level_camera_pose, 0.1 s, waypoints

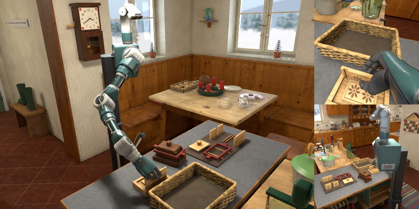R -38 752 1016, 36 87 34, 63 4 -77, 24, tips 15 27 124, 24 66 125, 6 66 125, -10 40 62, -21 39 57. Base. Camera 1632, -1 35 94, 100 4 0
R490688504536587534563504423024t500500500i500500500m500500500r500500500l500500500 B500500500

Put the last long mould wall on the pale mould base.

R491682504536587534564504423026t500499501m500502500r500500502l501501502
